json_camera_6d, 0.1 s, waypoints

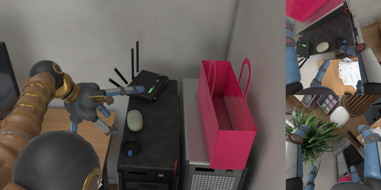R -85 300 465, -1 80 60, 8 -60 79, 195, tips 0 -110 179, 109 0 179, 0 109 179, -109 0 179. L -110 81 983, 49 46 74, 42 62 -66, 54, tips 0 43 179, 146 0 158, 0 -31 180, -146 0 158. Camera 1889, 1 -80 -61
{"right": {"position": [-0.085, 0.300, 0.465], "rotation": [-0.997, -0.054, 0.056, 0.078, -0.602, 0.795], "gripper": 0.195, "thumb": [0.000, -0.110, 0.179], "index": [0.109, 0.000, 0.179], "middle": [0.000, 0.109, 0.179], "ring": [-0.109, 0.000, 0.179]}, "left": {"position": [-0.110, 0.081, 0.983], "rotation": [0.766, -0.633, -0.112, 0.417, 0.622, -0.662], "gripper": 0.054, "thumb": [0.000, 0.043, 0.179], "index": [0.146, 0.000, 0.158], "middle": [0.000, -0.031, 0.180], "ring": [-0.146, 0.000, 0.158]}}

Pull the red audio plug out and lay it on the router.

{"right": {"position": [-0.085, 0.300, 0.466], "rotation": [-0.997, -0.053, 0.057, 0.078, -0.603, 0.794], "gripper": 0.195, "thumb": [0.000, -0.110, 0.179], "index": [0.109, 0.000, 0.179], "middle": [0.000, 0.109, 0.179], "ring": [-0.109, 0.000, 0.179]}, "left": {"position": [-0.030, 0.130, 0.969], "rotation": [0.614, -0.773, -0.159, 0.541, 0.559, -0.629], "gripper": 0.024, "thumb": [0.000, 0.024, 0.179], "index": [0.146, 0.000, 0.158], "middle": [0.000, -0.019, 0.179], "ring": [-0.146, 0.000, 0.158]}}
